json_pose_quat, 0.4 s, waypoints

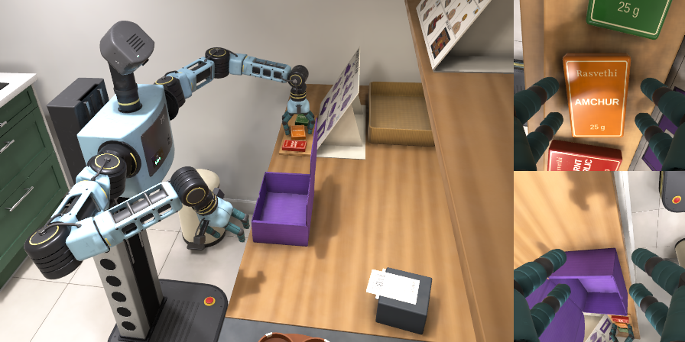R 393 -261 1027, 25 38 -89, -96 24 -16, 56, tips 18 -36 131, 19 36 131, -19 37 131, -19 -36 131. L 476 480 895, 0 0 -100, 99 17 0, 70, tips 19 43 131, 19 -43 131, -19 -43 131, -19 43 131. Base. Camera 673 -1121 1838, -19 80 -58, 98 19 -6
{"right": {"position": [0.393, -0.261, 1.027], "rotation": [0.222, -0.610, 0.757, 0.072], "gripper": 0.056, "thumb": [0.018, -0.036, 0.131], "index": [0.019, 0.036, 0.131], "middle": [-0.019, 0.037, 0.131], "ring": [-0.019, -0.036, 0.131]}, "left": {"position": [0.476, 0.480, 0.895], "rotation": [0.000, 0.645, 0.764, -0.002], "gripper": 0.070, "thumb": [0.019, 0.043, 0.131], "index": [0.019, -0.043, 0.131], "middle": [-0.019, -0.043, 0.131], "ring": [-0.019, 0.043, 0.131]}, "base": [0.000, 0.000, 0.000]}

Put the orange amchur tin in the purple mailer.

{"right": {"gripper": 0.057, "thumb": [0.018, -0.037, 0.131], "middle": [-0.019, 0.038, 0.131], "ring": [-0.019, -0.037, 0.131]}, "left": {"position": [0.476, 0.480, 0.888], "rotation": [0.001, 0.645, 0.764, -0.001], "gripper": 0.071, "thumb": [0.019, 0.044, 0.131]}}
